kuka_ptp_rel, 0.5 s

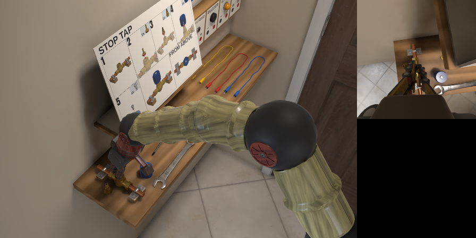R joints 18 1 32 98 0 29 0, 598 -182 81, 32 -10 -94, -31 -95 0, 4. Torso joints 119. Camera 206 371 1040, 23 -63 -74, -93 -37 3

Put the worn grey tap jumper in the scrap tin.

PTP_REL {A1 0.12, A2 -1.04, A3 -1.28, A4 -0.25, A5 0.08, A6 2.57, A7 -0.18}
GRIP(0.4)
